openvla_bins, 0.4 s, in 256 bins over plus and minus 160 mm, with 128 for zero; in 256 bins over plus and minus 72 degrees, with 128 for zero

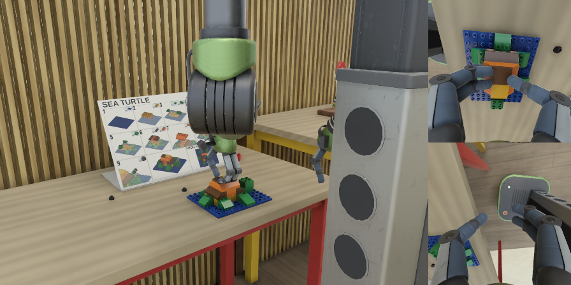R 313 104 951, 1 96 26, 56 21 -80, 42, tips 0 -30 145, 12 30 147, -12 29 146. L 19 107 992, -5 96 26, -57 -24 79, 22, tips 0 21 127, 12 -19 130, -12 -19 129. Base. Camera 438, -1 -96 -27

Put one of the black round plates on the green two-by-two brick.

128 128 128 128 128 128 87 128 128 128 128 128 128 128 128 128 120 117 125 128 126 128 82 128 133 129 128 122 128 128 122 129 128 128 128
